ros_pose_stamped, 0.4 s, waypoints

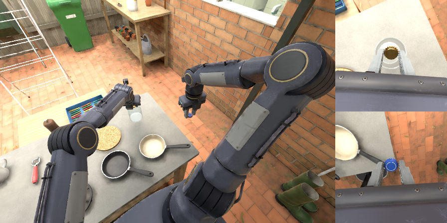R 355 -400 212, 0 0 -100, -15 -99 0, 31. L 642 -227 124, 40 -25 -88, -52 -85 0, 31. Base. Head -35 50. Camera 36 -47 784, 53 -37 -77, -57 -82 0
right_pose: {position: {x: 0.3548, y: -0.3998, z: 0.2122}, orientation: {x: 0.997, y: -0.078, z: -0.001, w: 0.001}}
right_gripper: {position: 0.0315}
left_pose: {position: {x: 0.6419, y: -0.2272, z: 0.1238}, orientation: {x: 0.934, y: -0.263, z: 0.232, w: 0.066}}
left_gripper: {position: 0.0314}
base: {forward: 0.0000, left: 0.0000, turn_left: 0.000}
head: {pan: -0.612, tilt: 0.872}

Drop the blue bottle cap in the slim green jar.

right_pose: {position: {x: 0.3537, y: -0.4004, z: 0.2122}, orientation: {x: 0.997, y: -0.078, z: -0.001, w: 0.001}}
right_gripper: {position: 0.0292}
left_pose: {position: {x: 0.6418, y: -0.2289, z: 0.1242}, orientation: {x: 0.934, y: -0.263, z: 0.232, w: 0.066}}
left_gripper: {position: 0.0289}
head: {pan: -0.609, tilt: 0.872}
